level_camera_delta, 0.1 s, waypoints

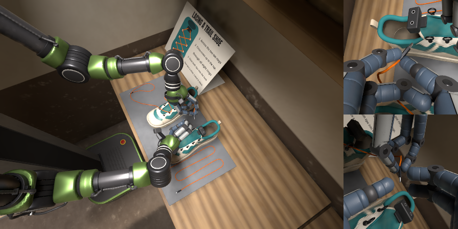R 57 613 244, 58 7 81, 48 -84 -26, 15, tips 0 -16 129, 12 15 131, -12 15 131. L 92 625 295, 63 70 -34, -76 47 -45, 0, tips 0 7 146, 12 -7 145, -12 21 97. Base. Camera 800, 0 91 41, 100 0 0

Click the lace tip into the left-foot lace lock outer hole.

R490510510500489512501t500500500i500500500m500500500 L495495520532512485500t500497498i500506497m500500500 B499500500
